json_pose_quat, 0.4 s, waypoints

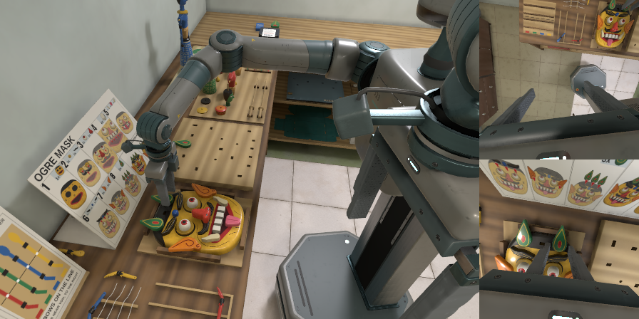R 698 -56 42, 0 0 -100, -25 -97 0, 46. L 376 435 468, 0 0 -100, 0 -100 0, 128. Base. Camera 564 604 795, -9 -73 -68, -99 11 2
{"right": {"position": [0.698, -0.056, 0.042], "rotation": [0.001, -0.992, 0.127, 0.001], "gripper": 0.046}, "left": {"position": [0.376, 0.435, 0.468], "rotation": [0.001, 1.000, 0.001, -0.001], "gripper": 0.128}, "base": [0.000, 0.000, 0.000]}

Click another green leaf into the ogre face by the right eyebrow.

{"right": {"position": [0.698, -0.056, 0.041], "rotation": [0.001, -0.992, 0.127, 0.002], "gripper": 0.006}, "left": {"position": [0.377, 0.435, 0.468], "rotation": [0.001, 1.000, 0.001, -0.002]}}
